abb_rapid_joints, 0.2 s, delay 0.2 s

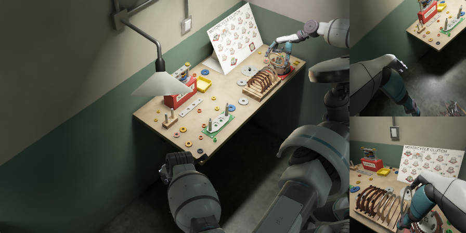R joints 33 85 -24 86 128 -42 -21, 646 -600 140, 2 48 -88, 99 8 6, 72, tips 21 -5 154, 21 119 155, 9 55 82. L joints 69 105 -53 134 84 -58 26, 443 450 234, -25 5 -97, -95 17 25, 119, tips 22 14 152, 30 -130 154, 6 -130 154. Torso joints 477. Base. Camera -99 938 1428, 50 -46 -73, -73 -68 -6
T_ROB_R: MoveAbsJ [33.5,84.7,-24.2,86.2,128.3,-42.1,-21.5], vmax, fine, tool0;
T_ROB_R: g_MoveTo 71.7;
T_ROB_R: Set_thumb [21.0,-5.0,153.7];
T_ROB_R: Set_index [21.3,119.3,155.0];
T_ROB_R: Set_middle [8.5,54.8,82.0];
T_ROB_L: MoveAbsJ [69.2,105.3,-53.0,134.2,83.7,-57.7,25.6], vmax, fine, tool0;
T_ROB_L: g_MoveTo 119.0;
T_ROB_L: Set_thumb [21.5,13.6,151.9];
T_ROB_L: Set_index [29.9,-129.7,153.6];
T_ROB_L: Set_middle [5.8,-130.2,154.5];
Set_torso [476.7];
Set_base [0.0,0.0,0.0];

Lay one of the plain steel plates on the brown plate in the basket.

T_ROB_R: MoveAbsJ [33.1,90.7,-25.8,95.2,106.5,-32.5,-18.4], vmax, fine, tool0;
T_ROB_R: g_MoveTo 56.1;
T_ROB_R: Set_thumb [21.3,-1.3,154.4];
T_ROB_R: Set_index [21.6,115.8,155.7];
T_ROB_R: Set_middle [8.5,54.4,82.7];
T_ROB_L: MoveAbsJ [69.2,105.3,-53.0,134.2,83.8,-57.6,25.5], vmax, fine, tool0;
Set_base [-0.1,0.0,0.0];
